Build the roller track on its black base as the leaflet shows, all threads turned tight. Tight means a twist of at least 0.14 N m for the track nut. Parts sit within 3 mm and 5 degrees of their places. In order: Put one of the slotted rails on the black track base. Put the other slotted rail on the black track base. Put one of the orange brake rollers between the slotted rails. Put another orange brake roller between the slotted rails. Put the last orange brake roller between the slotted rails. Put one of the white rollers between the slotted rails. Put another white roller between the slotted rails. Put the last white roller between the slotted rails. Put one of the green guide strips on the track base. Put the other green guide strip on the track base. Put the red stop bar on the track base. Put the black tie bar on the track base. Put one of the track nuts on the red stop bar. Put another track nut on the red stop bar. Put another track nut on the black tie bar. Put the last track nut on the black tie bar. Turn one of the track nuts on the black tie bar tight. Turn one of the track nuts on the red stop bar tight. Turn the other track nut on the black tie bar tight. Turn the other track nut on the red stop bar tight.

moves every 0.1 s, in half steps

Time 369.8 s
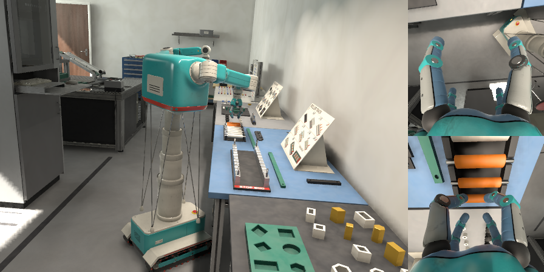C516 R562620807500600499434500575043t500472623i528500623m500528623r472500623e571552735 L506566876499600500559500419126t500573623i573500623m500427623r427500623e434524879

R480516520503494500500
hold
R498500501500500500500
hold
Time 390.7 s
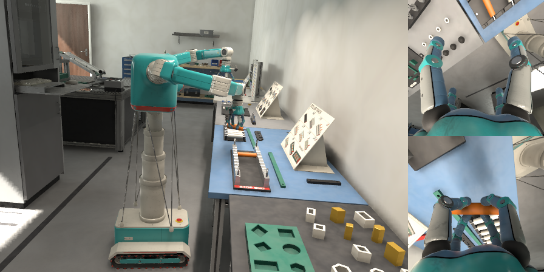C516 R553612696499600500467499594028t500479622i520500622m500521622r479500622e522547632 L541566828499600500511500401126t500573623i573500623m500427623r427500623e480524866

R525492395499488498500
R522494395500488500500e465482439
R521496396498488501500e467476445
R518494395498488501500e465478449
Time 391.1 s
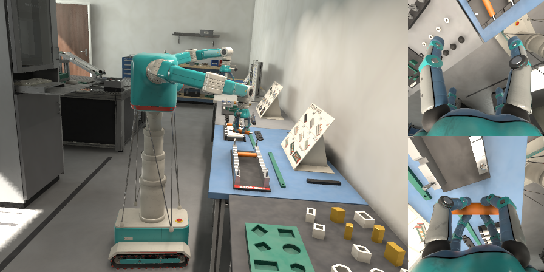C516 R558611674500600500458500591028t500479622i520500622m500521622r479500622e515542619 L541566828499600500511500401126t500573623i573500623m500427623r427500623e480524866

R512494395500488500500
R512490395499488498500
R507496394500488500500
R507494394500488500500
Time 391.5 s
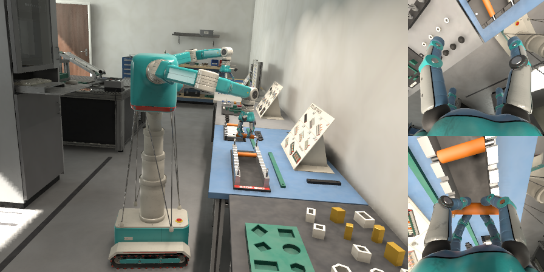C516 R561611651499600500450500587028t500479622i520500622m500521622r479500622e506540608 L541566828499600500511500401126t500573623i573500623m500427623r427500623e480524866

R504494393500488500500
R501494393498486501500
R497494394498486501500
R495492395499488498500
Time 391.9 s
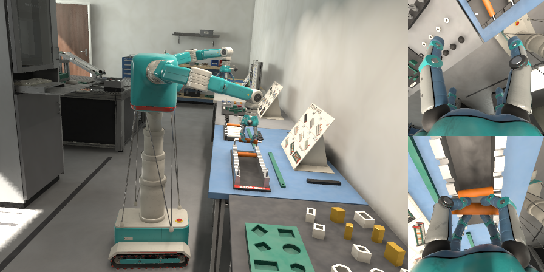C516 R562610628499600500442499582028t500479622i520500622m500521622r479500622e498538601 L541566828499600500511500401126t500573623i573500623m500427623r427500623e480524866

R492494394500488500500i482499490m500482491r518499491
R492498397500488500500e474490482
R494510413500490500500e485494489
R493520433500490500500e492508496
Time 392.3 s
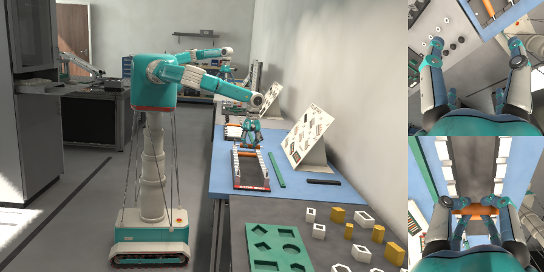C516 R561611607499600500436499577028t500479622i520500621m500521622r479500622e493536598 L541566828499600500511500401126t500573623i573500623m500427623r427500623e480524866

R495532456t500512494i481499491m500481491r519499491e500516500
R497538475e504522502
R496538488e505520504
R498534497
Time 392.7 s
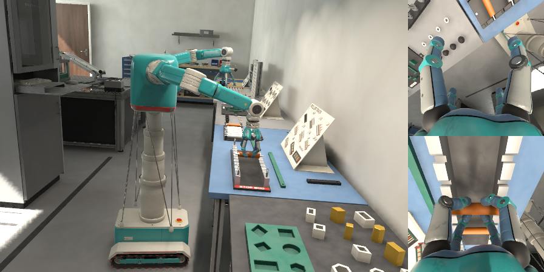C516 R560619600499600500434499575028t500479621i520500622m500521622r479500622e493540598 L541566828499600500511500401126t500573623i573500623m500427623r427500623e480524866

R500518500499500498500
hold
hold
hold
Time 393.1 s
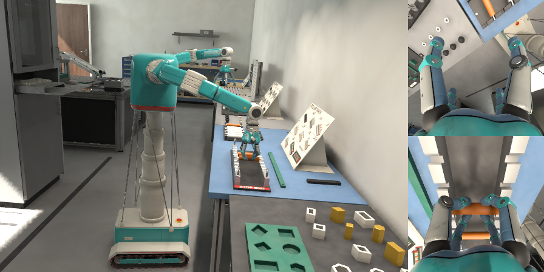C516 R560622600500600500434500575028t500479621i520500622m500521622r479500622e493541598 L541566828499600500511500401126t500573623i573500623m500427623r427500623e480524866

hold
R499496498
R498500501
R499508506503500500500
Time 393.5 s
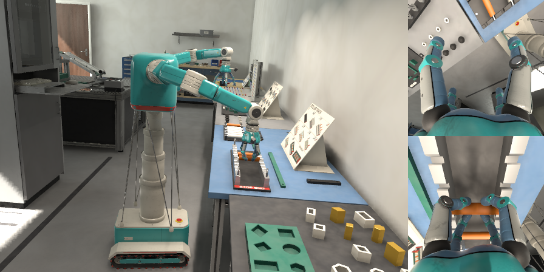C516 R560622600500600500434500575028t500479621i520500622m500521622r479500622e493541598 L541566828499600500511500401126t500573623i573500623m500427623r427500623e480524866

R500516507
R501518504
R500516500
R497516500i481499491m501481491r518499491
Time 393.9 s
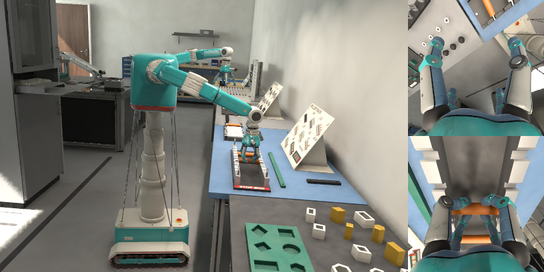C516 R561626601499600501434499575028t500479621i520500622m500521622r479500622e495544599 L541566828499600500511500401126t500573623i573500623m500427623r427500623e480524866

R497512500
hold
Ri481499491m501481491r519499491
hold
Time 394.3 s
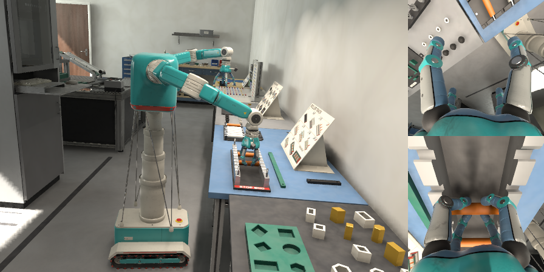C516 R560628601499600501433499575028t500480621i520500622m500521622r479500622e495545600 L541566828499600500511500401126t500573623i573500623m500427623r427500623e480524866

hold
hold
Rt500509496i486499493m501485493r514499493
R499494498t500503499i495500498m500495498r505500498
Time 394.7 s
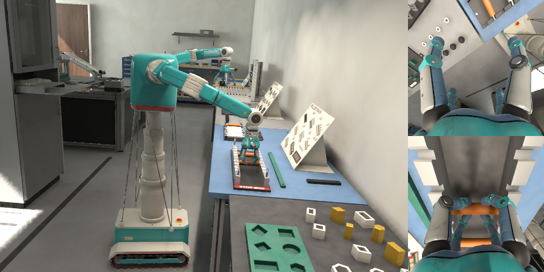C516 R560628601499600501433499575028t500479621i520500622m500521622r479500622e495545600 L541566828499600500511500401126t500573623i573500623m500427623r427500623e480524866

Rt500499500i501500500m500501500r499500500
Rt500498500i502500500m500502500r498500500
Rt500497500i502500500m500502500r498500500
Ri502500500
